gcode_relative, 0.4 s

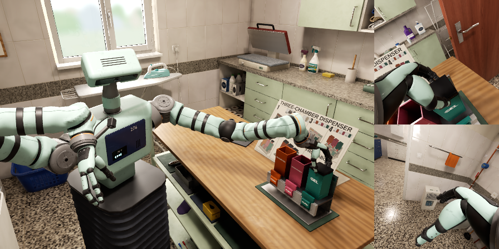R 350 -262 339, 43 20 -88, 59 -80 11, 81, tips 13 -10 103, 18 89 104, 3 90 105. L 704 363 205, 32 -12 -94, -39 -92 -2, 45, tips 12 -12 105, 17 -69 105, 3 -70 105. Base. Camera 853 -536 760, -59 69 -43, 77 64 -3

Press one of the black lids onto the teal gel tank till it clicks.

T1 G91 G1 X-0.6 Y-0.6 Z0.1
T2 G91 G1 X-1.0 Y-0.7 Z-10.2 A0.0 B0.0 C0.0 S30.8
